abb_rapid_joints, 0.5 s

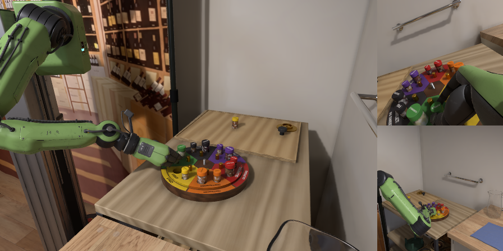R joints -29 47 116 -27 113, 441 -310 59, 58 54 -61, 68 -73 -1, 9, tips 15 30 124, 15 61 126, 6 45 63, -10 43 56. Torso joints 791. Base. Camera 414 -981 444, 10 92 -38, 99 -12 -2
MoveAbsJ [-28.9,46.8,116.2,-26.8,112.8], vmax, fine, tool0;
g_MoveTo 8.7;
Set_thumb [15.5,29.6,124.5];
Set_index [15.3,61.4,125.6];
Set_middle [6.4,45.2,62.6];
Set_ring [-9.8,43.3,55.9];
Set_torso [791.4];
Set_base [0.0,0.0,0.0];

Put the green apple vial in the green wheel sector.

MoveAbsJ [-29.7,51.8,120.0,-30.2,117.8], vmax, fine, tool0;
g_MoveTo 17.2;
Set_thumb [15.3,23.1,124.6];
Set_index [15.2,68.2,125.9];
Set_middle [6.4,45.2,63.6];
Set_ring [-9.8,43.4,55.9];
